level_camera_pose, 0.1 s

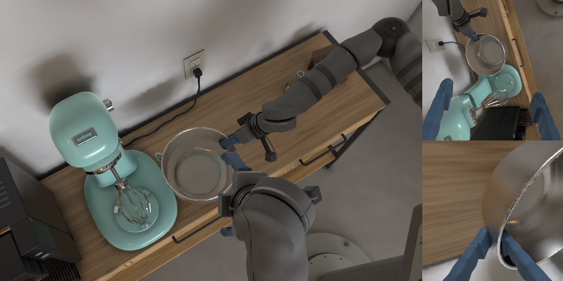R 52 1079 445, -50 86 6, -67 -34 -66, 5. L 40 693 181, -16 92 36, -1 36 -93, 124. Camera 1255, 1 92 39, 100 -1 0
R513770361450586506433466434005 L510673295484592536499536407124

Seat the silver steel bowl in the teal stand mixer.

R502769353446584503434461435000 L496676303476586545509548413124
